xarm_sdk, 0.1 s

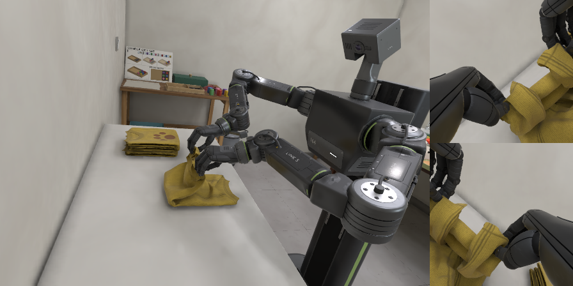R 561 -69 113, 42 17 -89, 88 15 45, 0, tips 13 40 101, 14 51 105, 3 48 105, -10 44 102, -23 45 92. L 561 53 113, 42 -18 -89, -88 15 -45, 0, tips 14 -40 101, 13 -51 106, 4 -48 105, -11 -43 102, -24 -44 92. Base. Camera 739 701 472, -28 -89 -37, -96 24 15
right.set_servo_cartesian([561.2, -69.3, 112.8, 153.3, -5.1, 102.4])
right.set_gripper_position(0)
right.move_thumb(13.1, 39.7, 101.1)
right.move_index(13.7, 51.4, 105.4)
right.move_middle(2.7, 48.2, 104.6)
right.move_ring(-10.3, 43.7, 102.2)
right.move_little(-23.5, 45.4, 91.6)
left.set_servo_cartesian([561.0, 53.3, 113.1, -153.1, -5.2, -102.4])
left.set_gripper_position(0)
left.move_thumb(13.8, -39.9, 100.9)
left.move_index(13.5, -51.3, 105.8)
left.move_middle(3.8, -48.3, 105.2)
left.move_ring(-10.6, -43.1, 101.8)
left.move_little(-23.7, -44.0, 91.9)
base.move(0.0, 0.0, 0.0)

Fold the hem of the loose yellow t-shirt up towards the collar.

right.set_servo_cartesian([541.5, -69.4, 94.7, 148.9, -5.0, 103.0])
right.move_thumb(17.0, 60.0, 89.4)
right.move_index(16.4, 33.1, 98.2)
right.move_middle(3.7, 40.2, 100.6)
right.move_ring(-10.3, 44.3, 102.2)
right.move_little(-22.6, 45.8, 91.6)
left.set_servo_cartesian([541.1, 52.2, 94.7, -148.9, -5.3, -103.1])
left.move_thumb(16.4, -60.0, 89.3)
left.move_index(16.6, -31.4, 97.5)
left.move_middle(4.2, -39.4, 100.9)
left.move_ring(-10.6, -43.7, 101.9)
left.move_little(-23.6, -44.5, 91.9)
